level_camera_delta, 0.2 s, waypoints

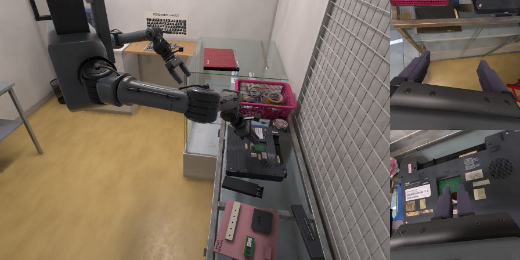R 295 716 877, 66 75 4, -14 17 -98, 14. L -50 605 1290, 61 74 -28, -41 0 -91, 94. Base. Camera 1758, 1 60 80, 100 -2 0

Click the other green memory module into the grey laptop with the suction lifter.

R485493462485500503486 L500500500 B500500500
